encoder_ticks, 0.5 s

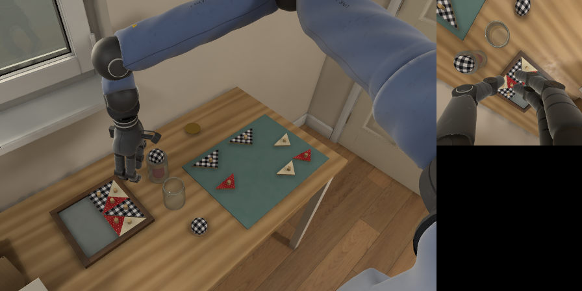R joints 92 50 -108 106 -73 -3 38, 722 -328 954, 1 1 -100, -29 96 1, 18, tips 0 -21 177, 15 20 179, -15 19 178. Torso joints 829. Camera 266 100 1691, 29 -63 -72, -88 -47 6
3099,2620,814,3248,1217,2012,2479,18,0,-21,177,15,20,179,-15,19,178,829

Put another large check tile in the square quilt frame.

3146,2754,776,3276,1207,2024,2172,19,0,-22,177,15,20,179,-15,19,178,828
